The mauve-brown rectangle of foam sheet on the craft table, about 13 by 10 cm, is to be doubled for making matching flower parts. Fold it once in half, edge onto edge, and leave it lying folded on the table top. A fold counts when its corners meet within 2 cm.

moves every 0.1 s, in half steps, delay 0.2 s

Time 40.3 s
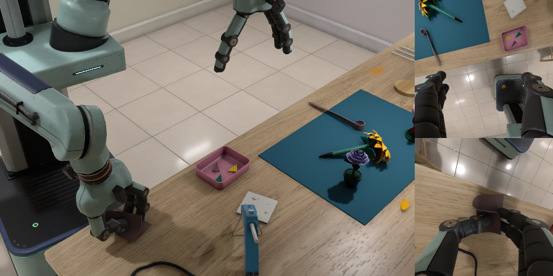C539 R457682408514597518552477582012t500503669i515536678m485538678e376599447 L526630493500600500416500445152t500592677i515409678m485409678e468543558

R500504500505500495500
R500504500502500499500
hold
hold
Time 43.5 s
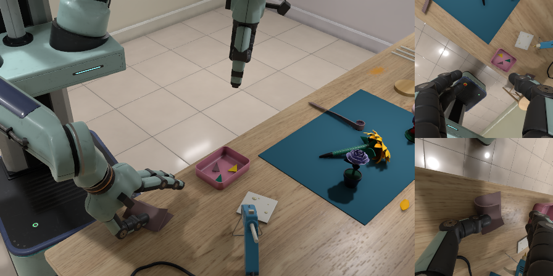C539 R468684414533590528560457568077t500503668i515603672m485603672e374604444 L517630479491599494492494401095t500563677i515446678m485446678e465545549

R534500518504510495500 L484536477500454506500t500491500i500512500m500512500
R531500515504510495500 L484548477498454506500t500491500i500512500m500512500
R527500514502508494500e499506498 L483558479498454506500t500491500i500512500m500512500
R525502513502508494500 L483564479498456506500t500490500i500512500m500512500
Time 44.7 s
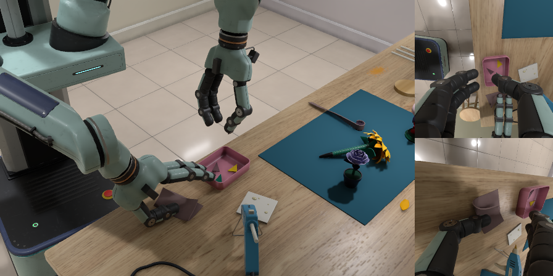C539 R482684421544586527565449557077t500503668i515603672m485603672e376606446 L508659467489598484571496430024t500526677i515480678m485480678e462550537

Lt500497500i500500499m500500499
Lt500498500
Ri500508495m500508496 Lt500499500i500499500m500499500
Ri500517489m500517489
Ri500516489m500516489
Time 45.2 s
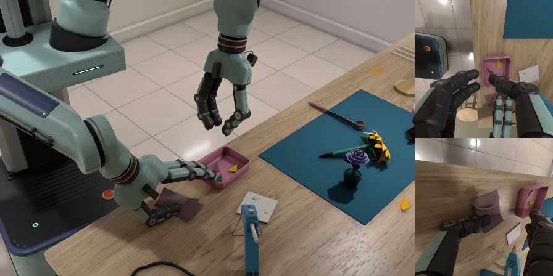C539 R483684421544585527564449557078t500503668i515603672m485603672e376606446 L507661467489598484572497431018t500521677i515480678m485480677e462551536

Ri500511492
Rm500505496
Ri500506495m500503497
Ri500503497
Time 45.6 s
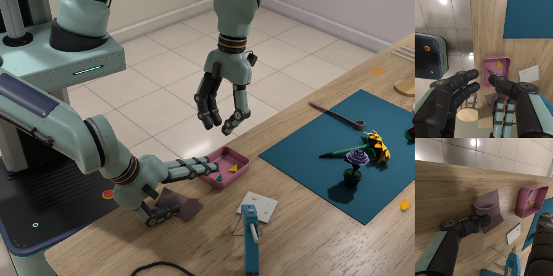C539 R483684421544585527564449557094t500503668i515619662m485620661e376606446 L507661467489598484572497431019t500521677i515480678m485480678e462551536

Rt500501499i500502498m500503497
Ri500502498m500505496
Ri500504496
Rt500501499m500503497
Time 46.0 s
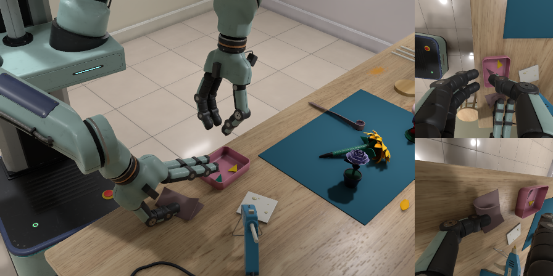C539 R483684421544585527564449557094t500503667i515621661m485620661e376606446 L507661467489598484572497431019t500521677i515480678m485480678e462551536

Rm500499501
hold
Ri500505496
R500500500500502500500 L500502500
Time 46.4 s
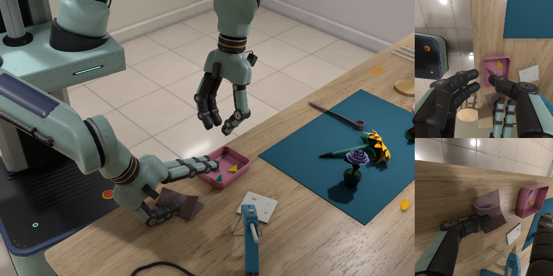C539 R483684421544585527564449557095t500505666i515621661m485624658e376606446 L507661467489598484572497431019t500521677i515480678m485480678e462551536

R500500500502506501500i500503497m500500499 L498516499500498500500e508506500
R500500500502510501500i500498501 L497534497
R500500500501516502500m500502498 L499548498500498500500
R499500502503520503500m500506495 L500554500e504520478
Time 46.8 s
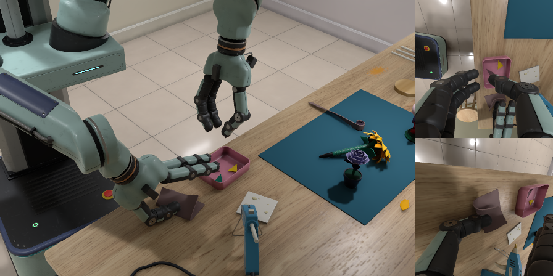C539 R483684421545585526566448555095t500505666i515624657m485621660e376606445 L507663466489598484573497432019t500521677i515480678m485480678e462552536

R499498502504520501500 L499554502e499520475
R499500502504520501500m500504496 L500546500e500518479
R498500499501518502500 L500536500
R500500500502516501500 L501526502
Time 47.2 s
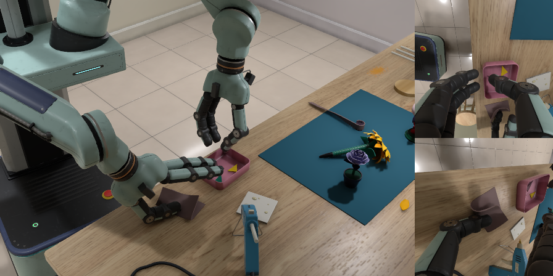C539 R483684421547585522574448544095t500505666i515622659m485623658e374602445 L507674466489598484573497432019t500521677i515480678m485480678e464556532

R499500502502512501500m500504496 L499516502
R498500501500508500500 L498508499
hold
hold
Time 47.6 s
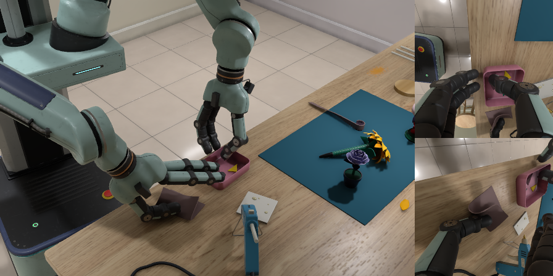C539 R483684421548586518578449535094t500505666i515622659m485620661e372599444 L507679466490598484573497432019t500521677i515480678m485480678e465559530

hold
R500500500 Lt500496500i500503501m500503501
L500500500t500494500i500504501m500504501
Li500505500m500505500
Lt500494500i500506500m500506500
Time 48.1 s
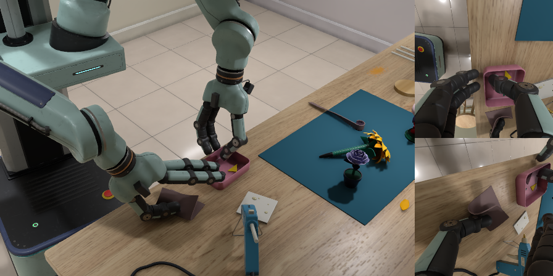C539 R483684422549586517579448534094t500505666i515622659m485621660e371598444 L507679466490598484573497432016t500519677i515481678m485481678e465559529

Lt500494500i500506500m500506500
Lt500495500i500506500m500506500
Lt500495500i500506500m500506500
Lt500498499i500502499m500502499
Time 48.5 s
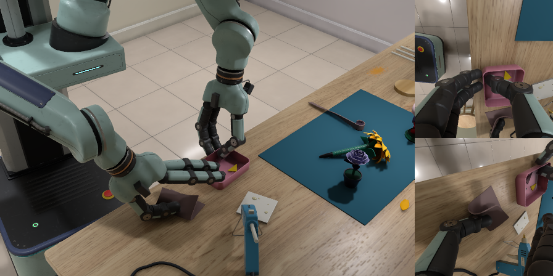C539 R483684422549586517579448534094t500505666i515622659m485621660e371598444 L507679466490598484573497432002t500512677i515488679m485488679e465559529

Lt500495497i500504498m500503498
Lt500492496i500506497m500505497
Lt500492496i500506497m500506497
Lt500492496i500506497m500507497
hold
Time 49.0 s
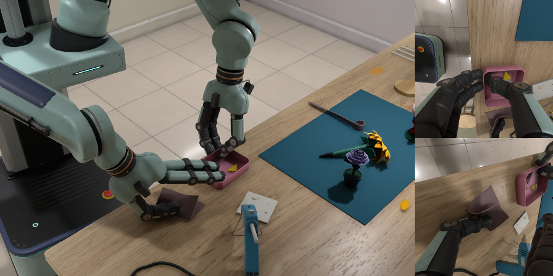C539 R483684422549586517579449534094t500505666i515622659m485621660e371598444 L507679466490598484573497432000t500511677i515489678m485489678e465559529

Lt500492497m500506498
hold
L500498500
R500504500 L500496500
R502504501 L500492500498500501500
R503504503 L500488500495500505500
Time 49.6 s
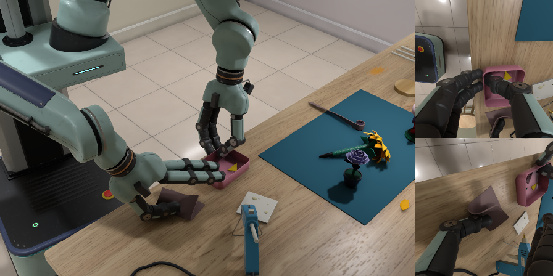C539 R483684422549586517579448534094t500505666i515622659m485621660e371598444 L507679466490598484573497432000t500510676i515489678m485489678e465559529

R507500506 L501486502494500507500
R511500511 L501486502492500506500
R515500514 L502486501492500508500
R518500517 L502486501492500508500
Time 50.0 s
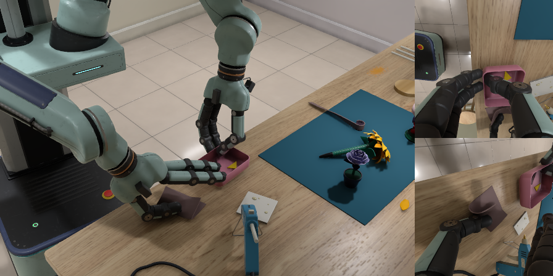C539 R483684422549586517579448534094t500505666i515622659m485621660e372598445 L507677466487597481573497432000t500510676i515489678m485489678e466558532

R523500521 L504488501494500507500
R526500526 L499490502495500505500
R527500528 L499490502495500505500
R529500531 L500492500
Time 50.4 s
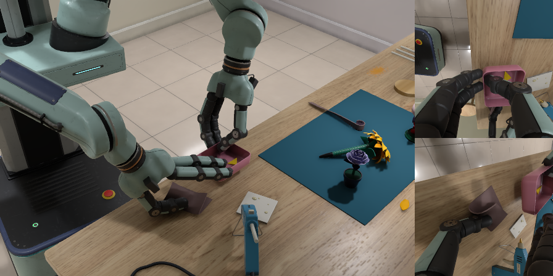C539 R487684426549586517579449534093t500505666i515622659m485621660e375599447 L507674466482595476573497432000t500510676i515489678m485489678e469557536

R529500531 L502492501497500503500
R524500527 L500494500
R520500524 L500494500
R516500517 L498496499
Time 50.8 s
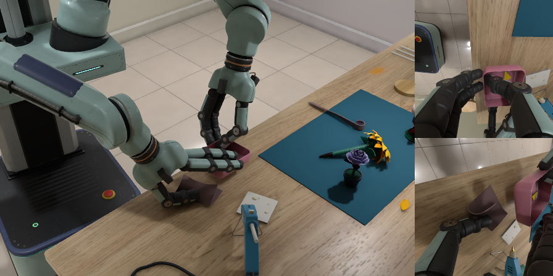C539 R493684432548586517579449534093t500505666i515622659m485621660e380599450 L507672466480594473574497432000t500510676i515489678m485489678e471556538

R510500509 L500496500
hold
hold
hold
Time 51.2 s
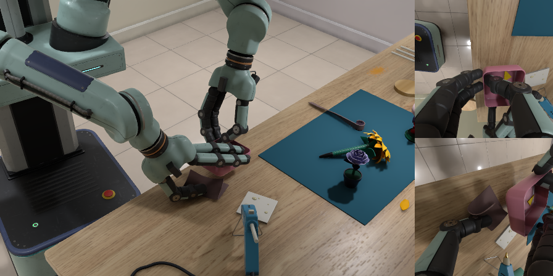C539 R497684436549586517579449534093t500505666i515622659m485621660e383599452 L507672466479594473574497432000t500510676i515489678m485489678e471556538

R501500502 L500498500
R507500506 L500494500
R511500511 L500492500
R516500517
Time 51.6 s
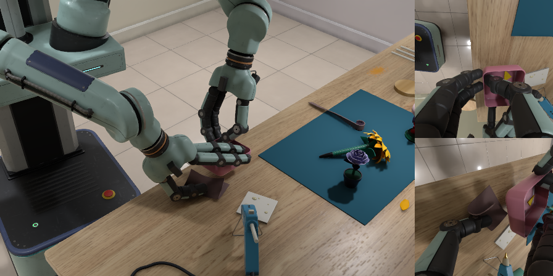C539 R497684436549586517579448534094t500505666i515622659m485621660e383599452 L507671466479594473574497432000t500510676i515489678m485489678e471556538

R518500517
R518500517
R513500514
R508500508
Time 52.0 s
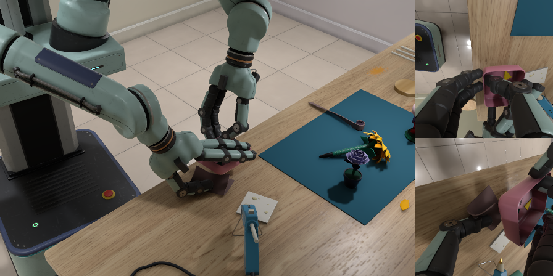C539 R500684440549586517579449534093t500505666i515622659m485621660e385600454 L507670466479594473574497432000t500510676i515489678m485489678e470556538

R505500504
hold
hold
hold
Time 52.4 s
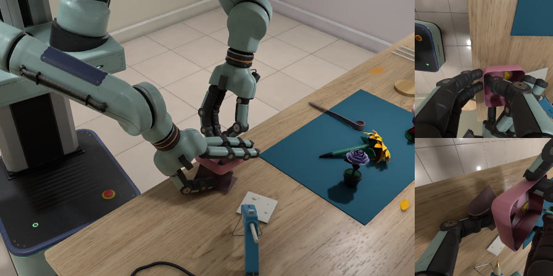C539 R502684441549586517579449534093t500505666i515622659m485621660e387600456 L507670466479594473574497432000t500510676i515489678m485489678e470556538

L500502500
L499508502
R497500495 L499510502
R496500491 L500510500501500498500
R497500487 L498510499
R497502487 L498510499502500499500
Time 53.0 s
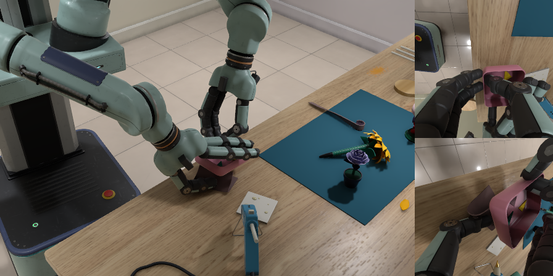C539 R502684441549586517579449534093t500505666i515622659m485621660e387600455 L507672467479594473574497432000t500510676i515489678m485489678e471556538

R497502487 L500510500503500497500
R497500489 L501510498503500497500
R498500491t500499501 L499510498503500497500
R500500494 L498508499503500497500
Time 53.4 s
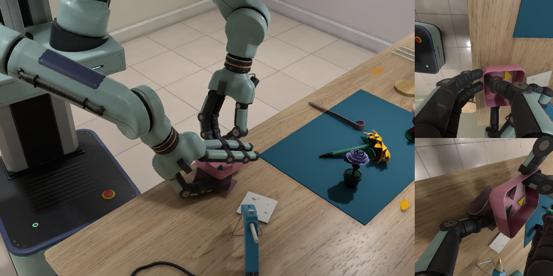C539 R501685438549586517578448534093t500505665i515622659m485621660e387601455 L507674467481595474574497432000t500510676i515489678m485489678e470557537

R499500496 L498508499503500497500
L500508500503500497500i500505498m500507497
R501500498
hold
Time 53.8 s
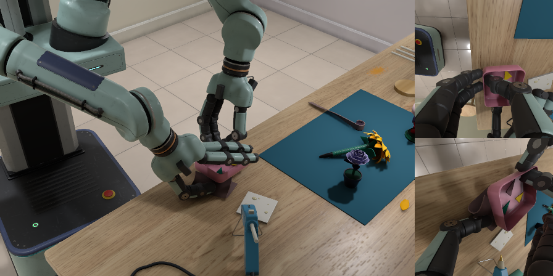C539 R501684437549586517579448534093t500505666i515622659m485621660e387602455 L507676466483596476574496432000t500510676i515489678m485489678e469558535

L500500500
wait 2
R496500499 L500498500
R490500497 L500496500
R483500495 L500494500502500499500
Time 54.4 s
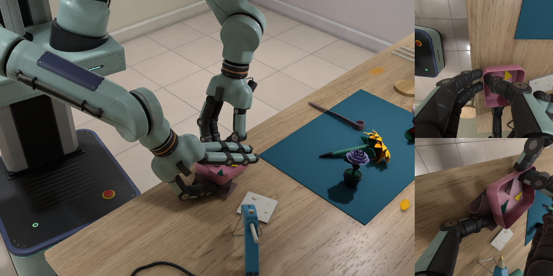C539 R501684437549586517579449534093t500505666i515622659m485621660e387602455 L507677466484596477574496432000t500510676i515489678m485489678e469558534

R478500498
R477500502 L498502499502500499500
R478500504 L498508499503500497500
R484502504 L498510499504500495500
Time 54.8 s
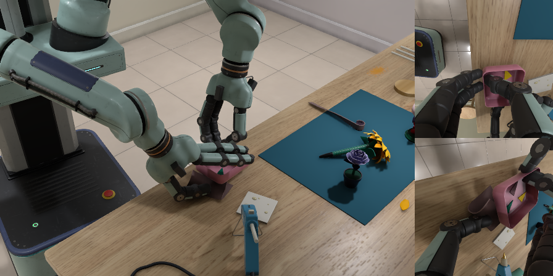C539 R498684436549586517579448534093t500505666i515622659m485621660e384600453 L507676466484596478573497432000t500510676i515489678m485489678e468558534

R491500502 L498510499504500495500
R495500503 L500508500505500497500
L500506500505500497500
L500504500503500497500
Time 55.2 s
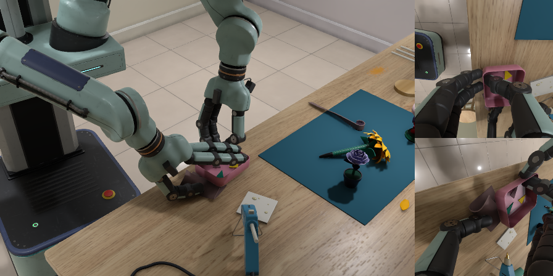C539 R495684437549586517578448534093t500505666i515622659m485621660e381597451 L507678466487597480573496432000t500510676i515489678m485489678e466558532

hold
L500502500
hold
hold
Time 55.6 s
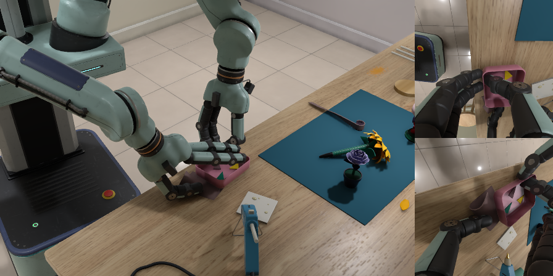C539 R494684437549586517579448534093t500505666i515622659m485621660e380597451 L507679466489598483573496432000t500510676i515489678m485490678e465559530

hold
R500496500
R500492500
R502484501
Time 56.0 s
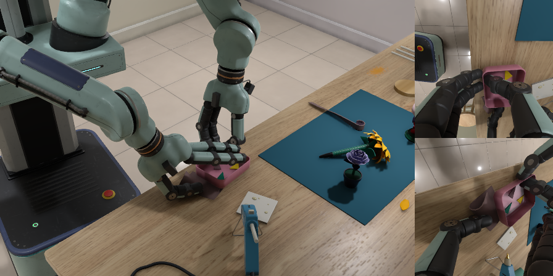C539 R494684437549586517579449534093t500505666i515622659m485621660e380597451 L507679466489598483573496432000t500510676i515489678m485490678e465559530

R501478502
R501474502
R498474506
R495476511
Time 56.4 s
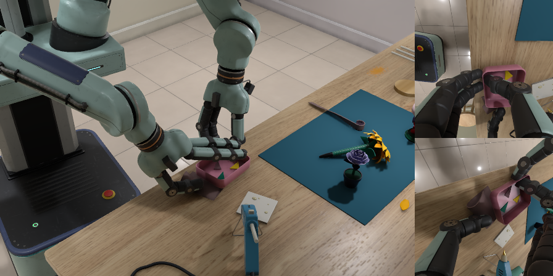C539 R495681437549586517579449534094t500505666i515622659m485621660e380595451 L507679466489598483573496432000t500510676i515489678m485490678e465559530

R491480518
R490486520
R488494520
R492498512
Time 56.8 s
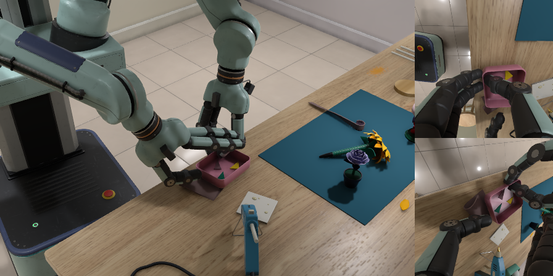C539 R493676440549586517578448534094t500505666i515622659m485621660e379590452 L507679466489598483573496432000t500510676i515489678m485490678e465559530

hold
hold
hold
R496500499500512500500
R490500499500524500500
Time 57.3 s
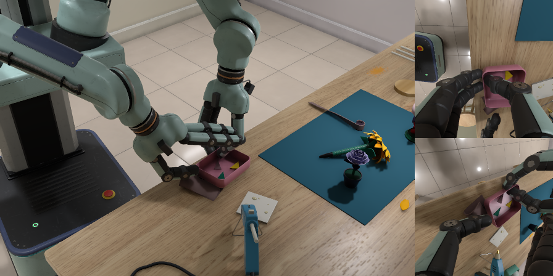C539 R492676442549586517579449534094t500505666i515622659m485621660e377588452 L507679466489598483573496432000t500510676i515489678m485490678e465559530

R487500501500530500500
R488504499500532500500
R492510500500528500500
R494512500500520500500
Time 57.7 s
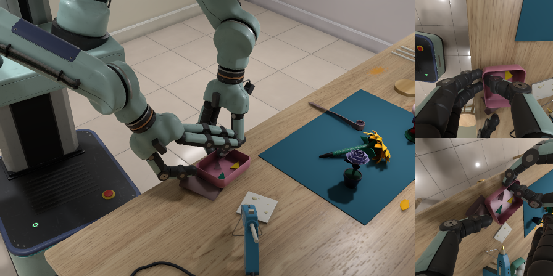C539 R491676442551586510583448523094t500505666i515622659m485621660e376582454 L507679466489598483573496432000t500510676i515489678m485490678e465559530

R499516504500512500500
R502518507500506500500
R507518512
R507518512499502502500
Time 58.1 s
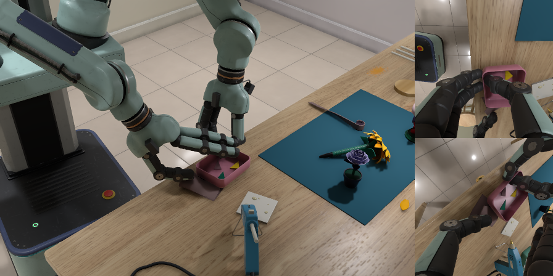C539 R489679441552585502585448509094t500505666i515622659m485621660e377577458 L507679466489598483573496432000t500510676i515489678m485490678e465559530

R506518510
R506516508
R503512503
R502508501
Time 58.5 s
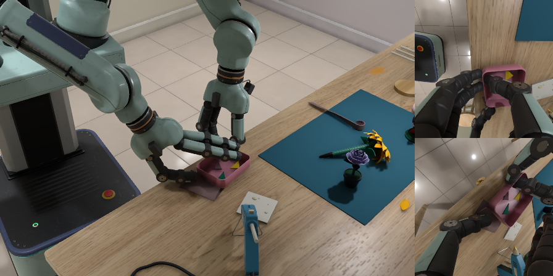C539 R491682444551586501586449507094t500505666i515622659m485621660e380578459 L507679466489598483573496432000t500510676i515489678m485490678e465559530

hold
hold
hold
R499500502
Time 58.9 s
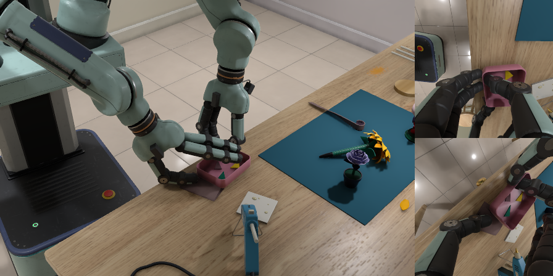C539 R491684444551586501586449507094t500505666i515622659m485621660e381579459 L507679466489598483573496432000t500510676i515489678m485490678e465559530

R500496500
R500490500
R499484498e491496495
R499480498
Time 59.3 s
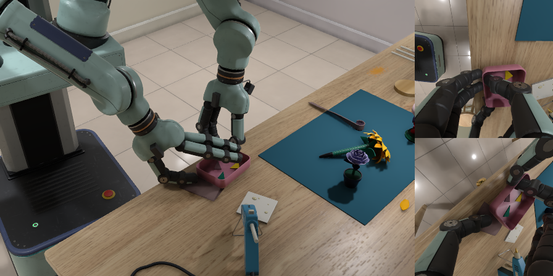C539 R491684444551586501586449508094t500505666i515622659m485621660e381579459 L507679466489598483573496432000t500510676i515489678m485490678e465559530

R498478493
R498476491
R496478486
R497486487
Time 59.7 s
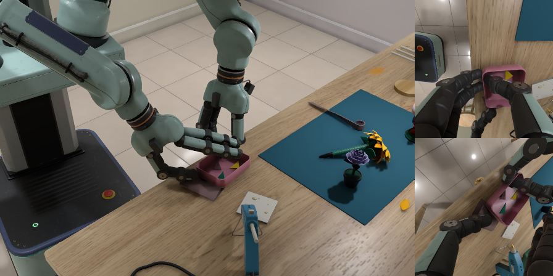C539 R491679443551586501586449508094t500505666i515622659m485621660e379578459 L507679466489598483573496432000t500510676i515489678m485490678e465559530

R498492491
hold
R501496498
hold
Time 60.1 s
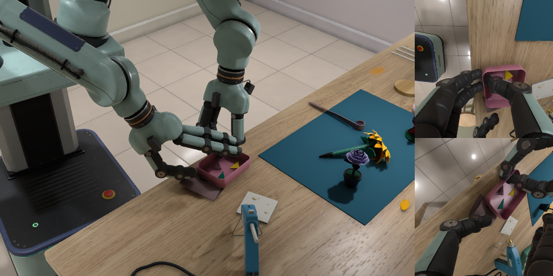C539 R490677441551586501586449508094t500505666i515622659m485621660e377577458 L507679466489598483573496432000t500510676i515489678m485490678e465559530

R500500500
R500502500
R504504495
R507508491
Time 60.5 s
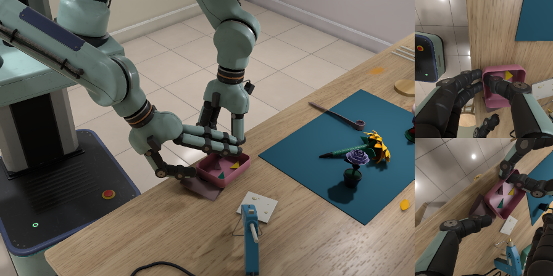C539 R490676441551586501586449508094t500505666i515622659m485621660e377577458 L507679466489598483573496432000t500510676i515489678m485490678e465559530

R507514491
R505518495
R504520499
R503522503
